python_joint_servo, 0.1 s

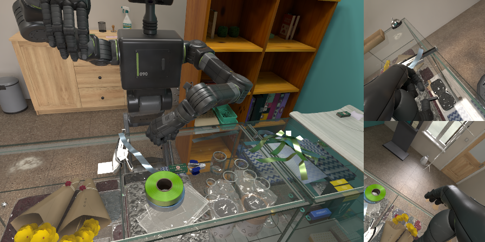R joints 126 31 -74 64 -99 101 -148, 544 -221 365, 0 0 -100, 100 0 0, 96, tips 15 -12 123, 21 106 124, 4 106 125, -13 107 122, -28 104 102. L joints 83 16 -70 74 106 -80 -36, 471 -31 20, -17 2 -99, 9 100 0, 7, tips 17 -31 106, 18 -63 108, 6 -44 74, -10 -40 66, -22 -39 60. Torso joints 290. Camera 1051 -158 504, -79 26 -56, 26 96 8
right.servo_j([2.207, 0.538, -1.294, 1.111, -1.725, 1.770, -2.587])
right.gripper.move(0.096)
right.move_thumb(0.015, -0.012, 0.123)
right.move_index(0.021, 0.106, 0.124)
right.move_middle(0.004, 0.106, 0.125)
right.move_ring(-0.013, 0.107, 0.122)
right.move_little(-0.028, 0.104, 0.102)
left.servo_j([1.446, 0.286, -1.217, 1.295, 1.852, -1.404, -0.636])
left.gripper.move(0.007)
left.move_thumb(0.017, -0.031, 0.106)
left.move_index(0.018, -0.063, 0.108)
left.move_middle(0.006, -0.044, 0.074)
left.move_ring(-0.010, -0.040, 0.066)
left.move_little(-0.022, -0.039, 0.060)
torso.move(0.290)

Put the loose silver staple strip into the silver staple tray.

right.servo_j([2.207, 0.539, -1.293, 1.112, -1.724, 1.771, -2.587])
left.servo_j([1.453, 0.197, -1.212, 1.117, 1.926, -1.552, -0.803])
left.move_index(0.017, -0.063, 0.108)
left.move_little(-0.021, -0.040, 0.059)
